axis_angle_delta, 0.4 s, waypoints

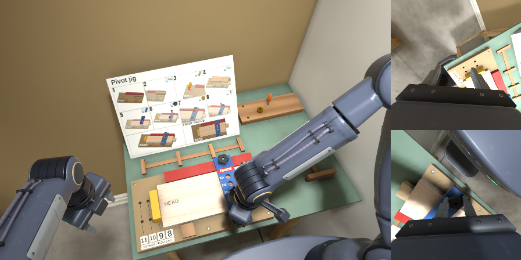R 270 27 942, 0 0 -100, -72 69 0, 33. L 330 393 1040, 0 0 -100, 81 -59 0, 73. Base. Camera 81 177 1673, 57 -10 -82, -23 -97 -4

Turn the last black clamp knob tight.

right position: -0.1 0.0 -0.1; rotation: 0.00 0.00 -1.00 56.1; gripper: 0.0
left position: 0.0 0.0 0.0
base: 0.0 0.0 0.0
